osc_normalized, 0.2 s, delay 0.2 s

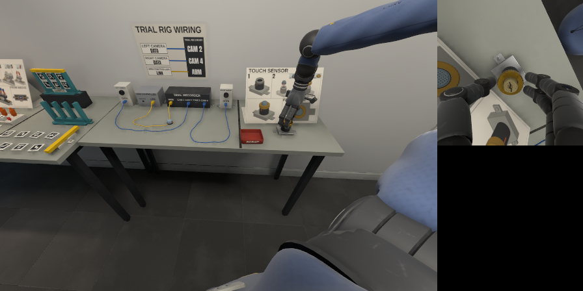R 617 -672 70, 1 0 -100, -38 93 0, 56, tips 0 -40 177, 15 39 178, -15 39 178. Base. Camera 130 -44 548, 67 -31 -68, -43 -90 0

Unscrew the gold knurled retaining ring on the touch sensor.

[-0.001, 0.003, -0.001, 0.006, 0.010, -0.587, 0.25, 0.000, 0.000, 0.000, 0.000, 0.000, 0.000, 0.000, 0.000, 0.000, 0.000, 0.000, 0.000]
